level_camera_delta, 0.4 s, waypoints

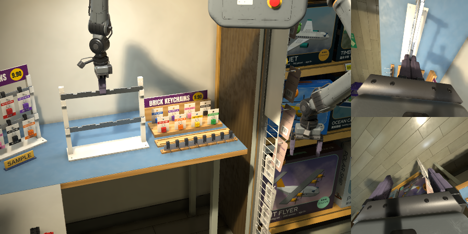R 524 892 1489, 0 100 0, -99 0 17, 94. L -335 695 1715, -3 100 -2, -31 1 95, 6. Base. Camera 992, -1 44 90, 100 1 0

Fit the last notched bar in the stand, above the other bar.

R500500500 L500508501500500498494 B500500500
